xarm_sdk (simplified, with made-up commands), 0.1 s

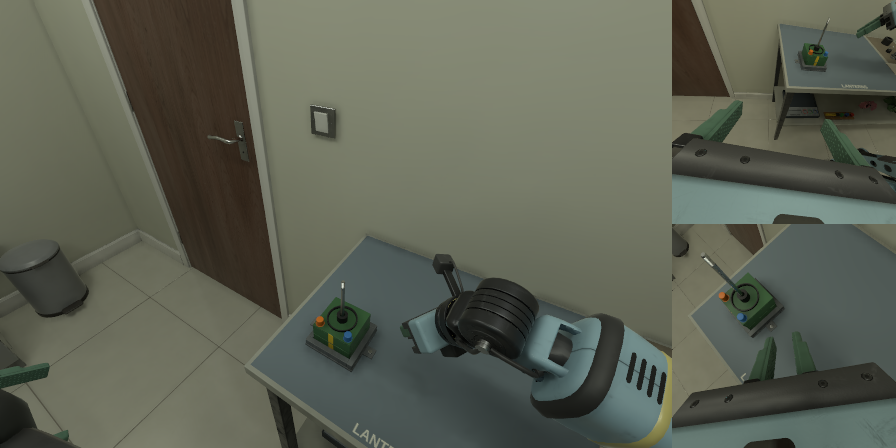R 506 0 154, 43 39 -81, 69 -72 1, 24. L 201 448 199, 76 -37 -53, -45 -89 -3, 110. Base. Camera 136 27 627, 77 25 -58, 31 -95 0
right.set_servo_cartesian([505.7, -0.4, 154.5, 179.0, -35.5, 44.4])
right.set_gripper_position(183)
left.set_servo_cartesian([201.1, 447.5, 199.3, -176.2, -57.9, -30.1])
left.set_gripper_position(850)
base.move(0.0, 0.0, 0.0)

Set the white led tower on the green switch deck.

right.set_servo_cartesian([513.9, -59.6, 172.5, 179.0, -35.5, 33.9])
left.set_servo_cartesian([201.0, 447.5, 199.2, -176.2, -57.8, -30.1])
base.move(0.0, 0.1, 0.0)
